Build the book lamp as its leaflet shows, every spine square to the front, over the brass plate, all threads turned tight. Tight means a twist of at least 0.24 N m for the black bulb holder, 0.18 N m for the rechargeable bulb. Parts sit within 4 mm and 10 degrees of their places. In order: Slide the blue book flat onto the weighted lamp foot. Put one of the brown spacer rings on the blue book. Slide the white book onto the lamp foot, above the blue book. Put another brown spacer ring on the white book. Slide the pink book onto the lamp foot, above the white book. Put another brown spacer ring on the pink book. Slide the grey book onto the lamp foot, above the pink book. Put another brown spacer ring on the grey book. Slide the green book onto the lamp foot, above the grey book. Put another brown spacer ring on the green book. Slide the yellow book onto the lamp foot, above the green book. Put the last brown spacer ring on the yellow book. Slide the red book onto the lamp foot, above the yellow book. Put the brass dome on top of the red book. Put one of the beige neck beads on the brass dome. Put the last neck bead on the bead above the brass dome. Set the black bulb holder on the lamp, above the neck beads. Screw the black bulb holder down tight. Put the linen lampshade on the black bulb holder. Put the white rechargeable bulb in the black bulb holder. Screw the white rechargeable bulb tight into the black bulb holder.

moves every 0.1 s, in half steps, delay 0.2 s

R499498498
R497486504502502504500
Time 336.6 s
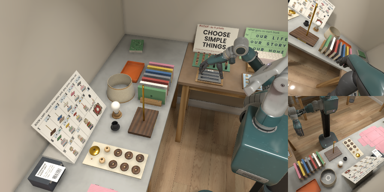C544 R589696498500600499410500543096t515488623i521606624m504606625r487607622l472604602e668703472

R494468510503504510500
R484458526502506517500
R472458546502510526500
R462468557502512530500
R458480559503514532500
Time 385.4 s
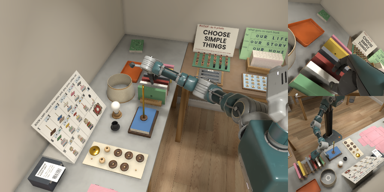C544 R510728521510599497527500596026t515526624i524568626m506567625r490540566l478539560e572690459

R503524496
R504514498
hold
Rm500501501
hold
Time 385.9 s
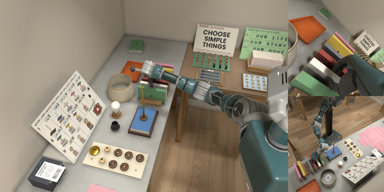C544 R510734521510599498527499596026t515526624i524568626m506566625r490540566l478539560e572693457

Rt500504500i500496500m500499501
R503506496t500506500i500494500m500496501
Ri500494500m500496500
R502508495t500502500i500494500m500495500
Rt501507498i499496499m500498499l501500499
R502510495t502521493i498491497m500493497r500500498l501500498
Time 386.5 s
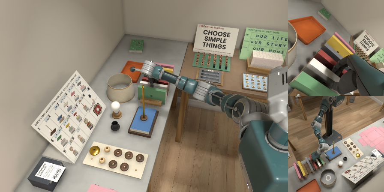C544 R510733522510599498527499596018t515529625i524562626m506563625r490540566l478539560e572693457

Rt504533486i497486494m499488494r500500497l501500497
Rt504535484i497483493m499486493r500500497
Ri497482492m499485493r500500497l500500497
R503504496i497482493r500500497
R503482496r500500497l500500498
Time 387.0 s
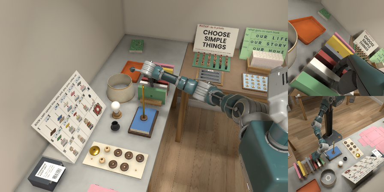C544 R510734522511599499527498596015t515532624i523562626m506562624r490540563l479539557e572693457

R504454496i498482493m500485494r500500497l501501498
R503418496e502466517
R504396496r499501498l500501498
R504390496
R503396496498500501500t504531486i497483494r500501498l500501498
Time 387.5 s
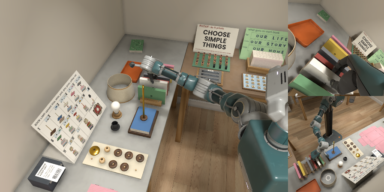C544 R510720521510599498527499596015t515532624i524562625m507562625r490540558l479540553e572687460

R504420498493508504500
R504448500487516505500t504530487i496484494m498485493r500501499l500501499
R505474502481524507500t504529488m498486494r499502499
R505488502478528509500t504528488i497485494
R505494502477530512500
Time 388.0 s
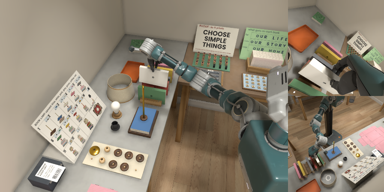C544 R510703521508599490534506594015t515532624i524562626m507562625r490542556l478542551e568680462

R507496501477530512500
R508496503479530513500
R509496500480530514500t503530488i497484494
R509496500481530516500
R509496500480530519500
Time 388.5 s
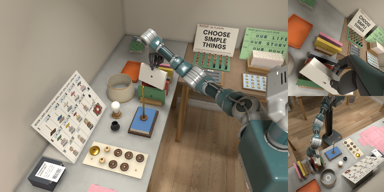C544 R510702522490594469558531576015t515532624i524562626m506562625r490543556l478542551e558673460

R509498500480530519500
R508498498483530520500
R508498498486530521500
R510496497486530521500
R510496497485528523500t503529488
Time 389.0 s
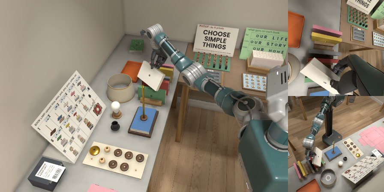C544 R510702522464585460568553551015t515532624i523562626m506562625r490543556l478542551e557668461

R508498498486528525500
R507498496488528524500
R506496495489530523500
R504496494490530525500
R502496495491528527500
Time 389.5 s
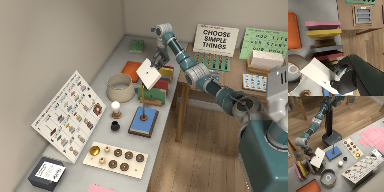C544 R510701523440571463566570528015t515532624i523562626m506562625r490543556l478542551e560670462

R500494496494528528500
R498492496494528528500
R495490498497528529500
R492486497497528529500e501538484
R487482497498528528500
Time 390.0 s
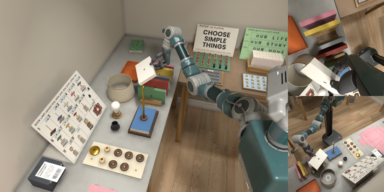C544 R508699524416550480550587506015t515532624i523562626m506562625r490543556l478542551e563684459

R483478497501526529500
R476472497502526530500
R469464496502526530500
R456450497505526531500
R445440498506524530500
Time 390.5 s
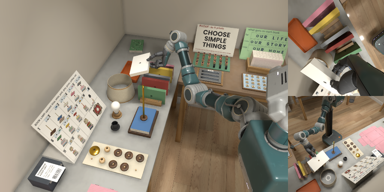C544 R501692525404526502526596496015t515532624i523562626m506562625r490543556l478542551e559693452

R436430498507518528500
R434430498505512524500
R443446498505506520500
R458466497504502516500
R479482497
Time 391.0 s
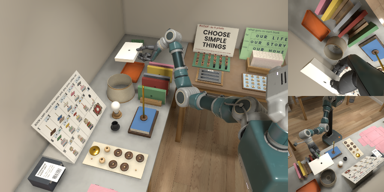C544 R485676526402504517504600499015t515532624i523562626m506562625r490543556l478542551e548690447

hold
hold
hold
hold
hold
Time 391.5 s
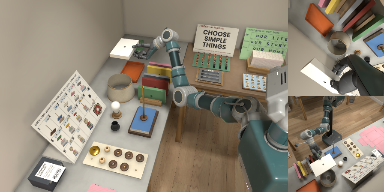C544 R482674526402500517500600500015t515532624i523562626m506562625r490543556l478542551e547689447

hold
hold
R502498495
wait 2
R504496498
B499503500
B495511500
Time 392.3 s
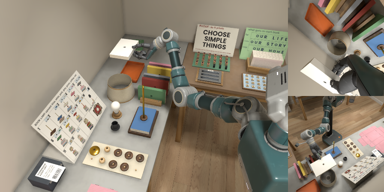C544 R482674525402500517500600500015t515532624i523562626m506562625r490543556l478542551e546690447

B490523500
B485535500
R505492488503500501500 B481545500
B477553500
B475558500
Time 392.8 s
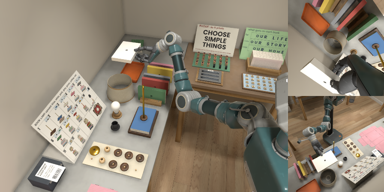C544 R487674512401500517500600500015t515532624i523562626m506562625r490543556l478542551e552690433

B474560500
B474560500
B475558500
B477553500
B480545500
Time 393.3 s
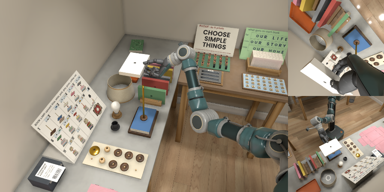C544 R500674481401500517500600500015t515532624i523562626m506562625r490543556l478542551e564690402

Rt502528488i498485494 B484535500
B489524500
B495513500
Rt503529488
Rt503530487i498484495
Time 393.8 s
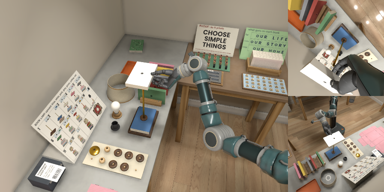C544 R507674464402500517500600500015t514532624i523562625m506562625r490543556l478542551e572690385

hold
hold
hold
Rt503529488i498485494
Rt503528488i498486494m499487494
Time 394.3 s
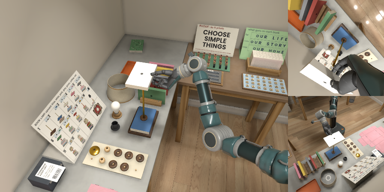C544 R507674464402500517500600500015t514532624i524562626m506562625r490543556l478542551e571690385

Rt503527489i497486495
Ri497487495
Rt503529488i497486495
R503500496t503530487i498484494m500486494
R507516496498498505500t503531487
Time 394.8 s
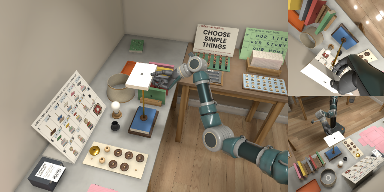C544 R507674464401500517500600500015t514532624i524562625m505562625r490543556l478542551e571690385

R510532497496498511500
R512544496496498513500
R513544495497498513500t504530487i497485495
R512538496496498511500
R510528497497498508500
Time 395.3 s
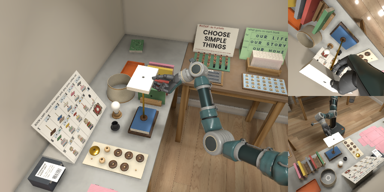C544 R508682464401493516493600497015t514532624i525561625m506562625r490543556l478542551e572696382

R502518495
R497510495t503529488i497486495m499487494
R494504496
R496502496t503528489
R496500496
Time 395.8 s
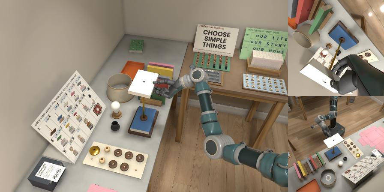C544 R509687463402490515490599496015t514532624i525562626m506562625r490543556l478542551e573698381

R498500496
R501502497500500496500m500488495
R505502497503500492500
R505500497
R504498498501500497500
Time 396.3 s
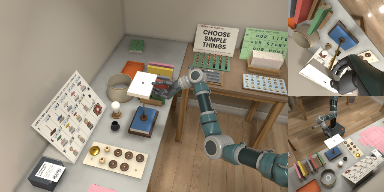C544 R507689463401494515493600496015t514532624i525561626m506562625r490543556l478542551e573698381

hold
hold
R503496496
hold
hold
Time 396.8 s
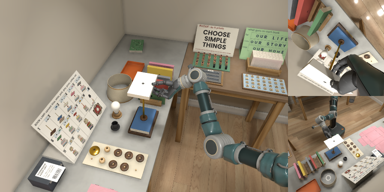C544 R508689463401495515495600496015t514532624i525561626m506562625r490543556l478542551e573698381

R503494496
hold
hold
R501498497t504528489i497486495
Rt504527489m500489495
Rt502513496i498493498m500494498
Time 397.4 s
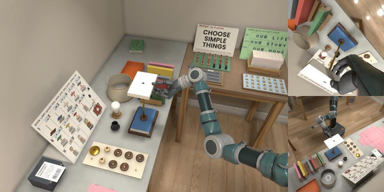C544 R508689463401495515494600496015t514532624i525561626m506562625r490543556l478542551e573697381

R503500496t499500500i501500500m499500500
R503502496502500499500t499499500i501501500m499501500
R501504497502500495500t500499500i500502500m500502500
R498506496502502490500t500499500i500502500m500502500
R496508497504502487500t500498500i500503500m500503500
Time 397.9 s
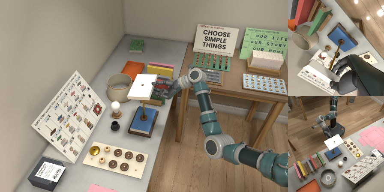C544 R508690463401497515496600497020t514529625i525564626m506564625r490543556l478542551e573698381

R496522497503502487500t500492500i499509500m500509500r500499502l500500502
R499540498500502491500t501490499i500511499m501514499r500498506l500499504
R501562497498500492500i499508499m501514499r500499504
R501576497498500492500i499504500m501509500r500500503l501498505
R501582497498500492500t500499500m500500501r500500502
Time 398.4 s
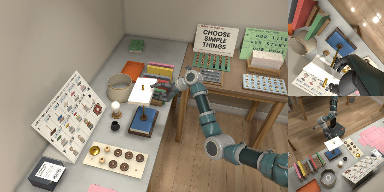C544 R506699463401506516506600498043t515519624i525576625m506579624r490541560l478541554e574700380

R499584498498500492500m500495501r500500502l500500502
R499582498498500492500m500494500r500500502l500500502
R500584500498500492500i500498500m500495500r500500502
R502578499498500492500r500500502
R502570499499502494500m499497500r500500502
